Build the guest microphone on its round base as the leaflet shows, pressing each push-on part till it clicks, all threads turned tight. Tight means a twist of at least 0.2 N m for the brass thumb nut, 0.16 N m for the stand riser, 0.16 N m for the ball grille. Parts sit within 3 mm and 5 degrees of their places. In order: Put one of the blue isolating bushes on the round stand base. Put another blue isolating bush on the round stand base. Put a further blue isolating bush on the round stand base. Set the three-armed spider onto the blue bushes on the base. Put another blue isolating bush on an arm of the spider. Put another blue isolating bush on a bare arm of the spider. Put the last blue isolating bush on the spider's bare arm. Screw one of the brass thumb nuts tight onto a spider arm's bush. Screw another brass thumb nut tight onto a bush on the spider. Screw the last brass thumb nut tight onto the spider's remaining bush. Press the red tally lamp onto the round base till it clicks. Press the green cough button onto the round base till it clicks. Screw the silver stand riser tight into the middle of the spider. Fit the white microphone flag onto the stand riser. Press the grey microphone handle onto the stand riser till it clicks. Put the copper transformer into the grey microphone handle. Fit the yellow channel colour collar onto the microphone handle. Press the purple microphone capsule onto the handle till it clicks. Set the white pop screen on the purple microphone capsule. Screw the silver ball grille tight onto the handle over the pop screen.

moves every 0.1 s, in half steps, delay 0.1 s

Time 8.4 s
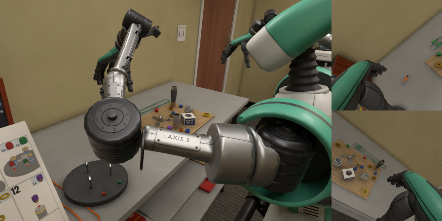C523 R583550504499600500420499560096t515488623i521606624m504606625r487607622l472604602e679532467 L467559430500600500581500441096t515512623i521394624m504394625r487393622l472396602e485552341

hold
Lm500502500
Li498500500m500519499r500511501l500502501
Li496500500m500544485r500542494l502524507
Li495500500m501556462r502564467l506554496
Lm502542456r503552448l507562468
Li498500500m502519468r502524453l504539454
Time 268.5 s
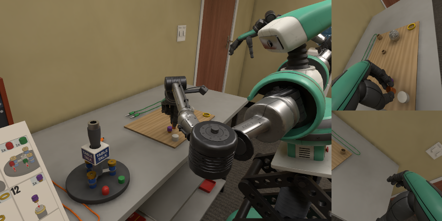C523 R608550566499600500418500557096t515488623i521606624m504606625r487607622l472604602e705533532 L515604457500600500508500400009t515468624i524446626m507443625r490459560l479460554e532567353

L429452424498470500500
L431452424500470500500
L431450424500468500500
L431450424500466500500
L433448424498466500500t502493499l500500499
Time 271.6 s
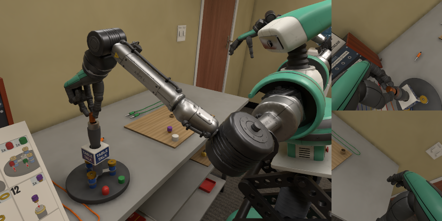C523 R608550566499600500418500557096t515488623i521606624m504606625r487607622l472604602e705533532 L458566391501600500580499440008t515467624i524446626m506443625r490457556l478459551e542557343

L500500500
hold
hold
hold
hold
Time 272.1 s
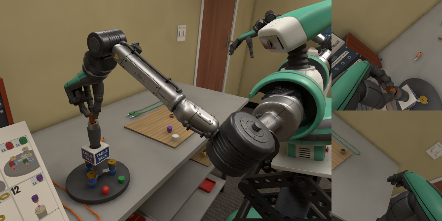C523 R608550566499600500418500557096t515488623i521606624m504606625r487607622l472604602e705533532 L458567391501600500580499440008t515468624i524446626m506444625r490457556l478459551e542557343

hold
L500498500
L500496500
L500492500
hold
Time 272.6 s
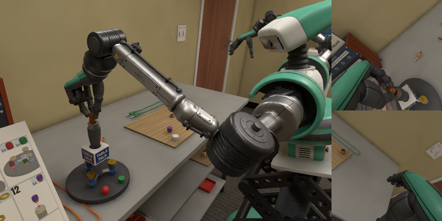C523 R608550566499600500418500557096t515488623i521606624m504606625r487607622l472604602e705533532 L458566391501600500580499440008t515468624i524446626m506444625r490457556l478459551e542557343

hold
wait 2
L502500500
L502502500
hold
L500504500
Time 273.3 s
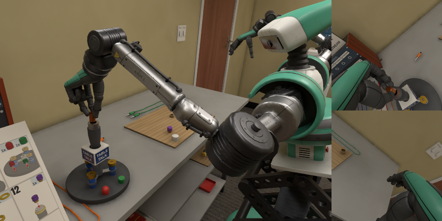C523 R608550566499600500418500557096t515488623i521606624m504606625r487607622l472604602e705533532 L458566391501600500580499440008t515468624i524446626m506444625r490457556l478459551e542557343

L500504498
hold
L502500498
L502502498
L502502500
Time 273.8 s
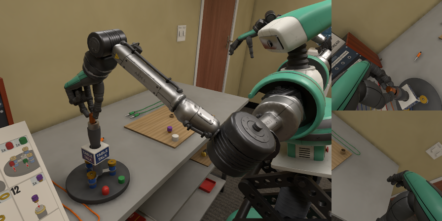C523 R608550566499600500418500557096t515488623i521606624m504606625r487607622l472604602e705533532 L458567391501600500580499440008t515468624i524446626m506444625r490457556l478459551e542557342

L500502502
Lt502490497
L498502502t502492497m501502499
L500502500
L500504498t502492498r500500501
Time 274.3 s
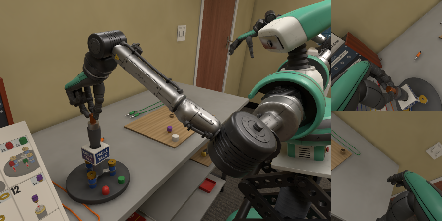C523 R608550566499600500418500557096t515488623i521606624m504606625r487607622l472604602e705533532 L458567391501600500580499441008t515468624i524446626m506443625r490457556l478459551e543557342

L500506498l501500501
L500510500
L502512500
L502508500
L500504500
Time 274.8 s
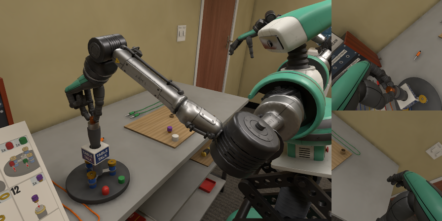C523 R608550566499600500418500557096t515488623i521606624m504606625r487607622l472604602e705533532 L458569391501600500580499440008t515468624i524446626m507443625r490457557l478459552e544556341

L500500500t502491497r500500499
Lm499503499l500500499
Lt502490497
L500500500t501495499i499503499m500502499
Lt500500501i500501500m501500500r500500501l500500501
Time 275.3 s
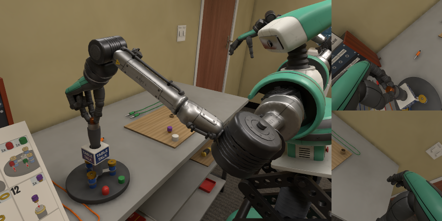C523 R608550566499600500418500557096t515488623i521606624m504606625r487607622l472604602e705533532 L458570391501600500580499440008t516467624i524446626m506443625r490457556l478459551e544556341

Lt500501500i500499500m501499500
Lt500502500i500498500m500498500
L502492504i500498500m500497500
L509484509500502500500t500503500i500497500m500497500
L524486527500506500500t500508500i500488500m500491500r500502502l500500501
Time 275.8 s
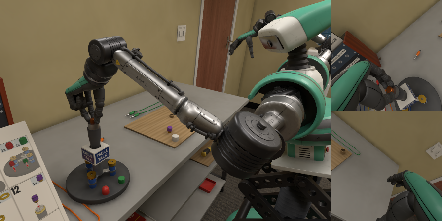C523 R608550566499600500418500557096t515488623i521606624m504606625r487607622l472604602e705533532 L458570391501600500580499441013t515470624i524444626m507441625r490457557l478459552e544556341

L543502551500512500500t500512500i500483499m500487500r500502504l501502505
L559518573500518500500t500516500i500480499m500483500r500501503
L563528582500524500500t500514500i500484499m500485500r500502504l501501502
L565530582500526500500t500508500r500502503l500500502
L565532582500526500500t500502500r500501503
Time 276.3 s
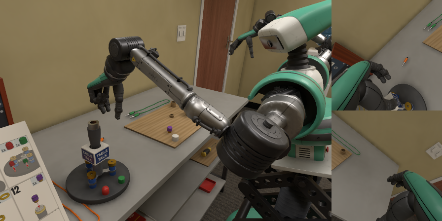C523 R608550566499600500418500557096t515488623i521606624m504606625r487607622l472604602e705533532 L469571405500600499572499431049t515486625i524422625m507423625r490459561l478461556e546555339

L565530582502528500500r500500502
L565530582502530498500r500500502l501500502
L565530582502530498500r500500502
L565530582500530500500
L565528582500532500500r500499501
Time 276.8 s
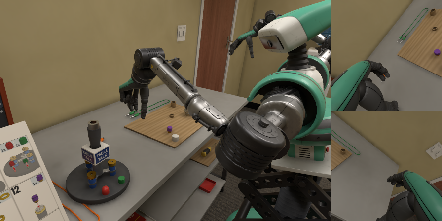C523 R608550566499600500418500557096t515488623i521606624m504606625r487607622l472604602e705533532 L487580426501600499552499415055t515488625i524418625m507418625r490461565l479461559e545556341

L567528584502534500500
L567530584502534500500
L565530582500534500500e459532543
L565528582500534498500e455534551
L565526582500534500500
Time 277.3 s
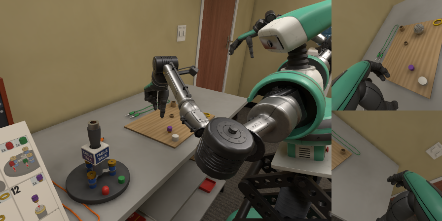C523 R608550566499600500418499557096t515488623i521606624m504606625r487607622l472604602e705532532 L504588448500600499525499403055t515488625i524418625m507418625r490460566l479460559e535563349

L565526584502534500500
L565524584502534500500
L567526584500534500500
L567526582500534500500
L565526582502534500500
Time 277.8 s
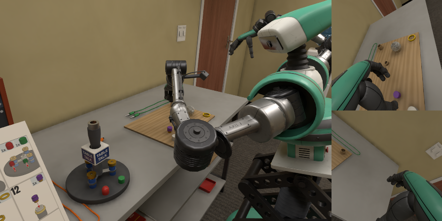C523 R608550566499600500418499557096t515488623i521606624m504606625r487607622l472604602e705533532 L521595470500600499494499400055t515488625i524418625m507418625r490460566l479460559e524573368

L565524584502532500500e479524589
L565524584500530500500
L567522584500530500500
L567524582502528500500
L565522584502526500500
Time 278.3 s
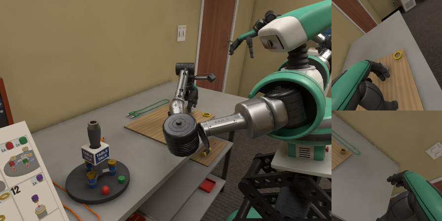C523 R608550566499600500418500557096t515488623i521606624m504606625r487607622l472604602e705532532 L539601491500600498465498406055t515488625i524418625m507418625r490460566l479460559e519580392

L565524584502526500500
L567524584502524500500
L563526578502520500500e519506585
L556528569502518500500e521504575
L539530550502512500500
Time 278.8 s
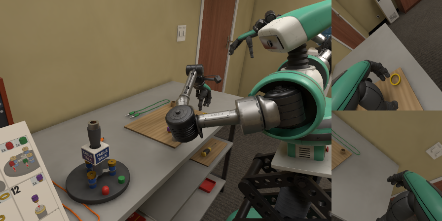C523 R608550566499600500418500557096t515488623i521606624m504606625r487607622l472604602e705532532 L556608513500600499445499416055t515488625i524418625m507418625r490460566l479460559e523584417

L518532525502506500500
L504524506
L500512498
hold
hold
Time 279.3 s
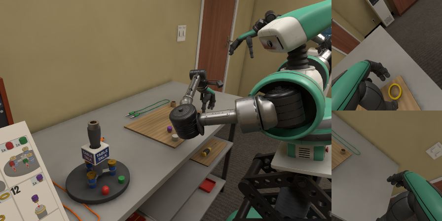C523 R608550566499600500418500557096t515488623i521606624m504606625r487607622l472604602e705533532 L561614520500600499440499420055t515488625i524418625m507418625r490460566l479460559e526586424

hold
L500514500t500495500i500505500m499505500
L500528498
L500534498i500505500m500505500
L500528498t500496500i500505500m500505500
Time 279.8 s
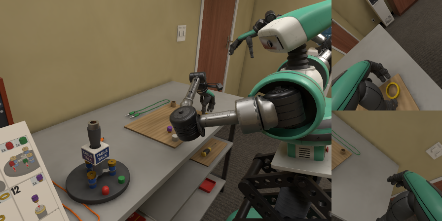C523 R608550566499600500418500557096t515488623i521606624m504606625r487607622l472604602e705533532 L561618520500600499440499420047t515484625i524422625m506423625r490460566l479460559e526588423

L500516500t500496500i500504500m500505500
Lt500496500i500505500m500505500
Lt500495500i500504500m500505500
L500508500i500504500m500505500
Lt500494500i500504500m500505500
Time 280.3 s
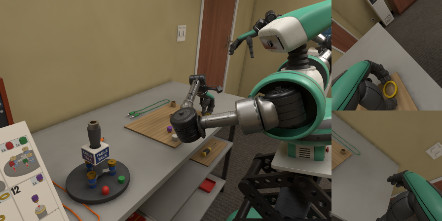C523 R609550566499600500418499557096t515488623i521606624m504606625r487607622l472604602e705533532 L561620520499600499440499420039t515483625i524429625m506430625r490460566l479460559e526589423

Li500504500m500505500
Lt500493499i500504500m500505500
Lt500497499i500504500m500501500
Lt500496499i499500500m500501500
Lt500492499i499501500m500502499r500500499
Lt500487498i499502499m500504498r500500497l500500497
L500504500
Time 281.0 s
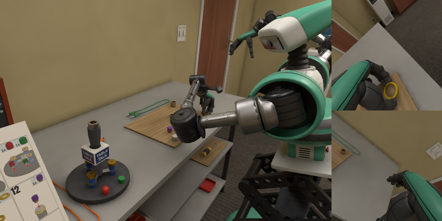C523 R609550566499600500418499557096t515488623i521606624m504606625r487607622l472604602e705533532 L561620520499600500440499420034t515483624i524433625m506434625r490460566l479460559e526589423

L500498500i500503499m500503499r500500497
L498484500m500504499r500500497l501499498
L494468492
L474458466t500493500m500504499r500500497l500499498
L452460437500498500500r500500497l500500498
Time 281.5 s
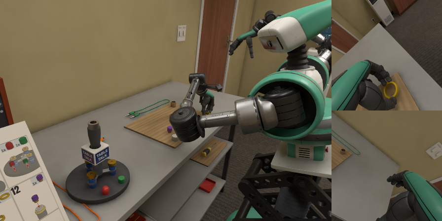C523 R608550566499600500418500557096t515488623i521606624m504606625r487607622l472604602e705533532 L560617519500600499440499420032t515480624i524432625m506434625r490460562l479460555e526588422

L437464420500490500500t501493499l500500498e475482417
L433466416500482500500t501491499r500499498l500500498e478480407
L433466414498478500500t501490498m500505498l500499498
L435468414498476498500i499504499r500499498
L433468414498472498500r499499498
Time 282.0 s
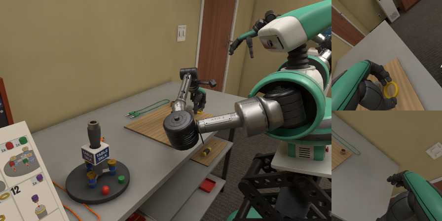C523 R608550566499600500418499557096t515488623i521606624m504606625r487607622l472604602e705532532 L545608500499600500449500414033t515481625i524433625m506434625r490459558l479459552e520584402

L433470414498470500500
L433468414498468500500r499499499l500500499
L433468416500468500500
L433468416500466500500e522462408
L433468416498466500500e527458414
